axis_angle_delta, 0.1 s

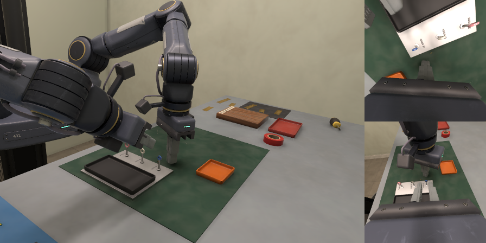R 573 64 900, -16 79 -59, 98 19 0, 16. L 555 168 819, 0 0 -100, -96 28 0, 0. Camera 958 -243 1125, -64 69 -34, 71 70 9

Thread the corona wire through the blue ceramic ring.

right position: 0.0 0.0 0.0
left position: 0.0 0.0 0.9; rotation: -0.06 -0.01 1.00 4.0
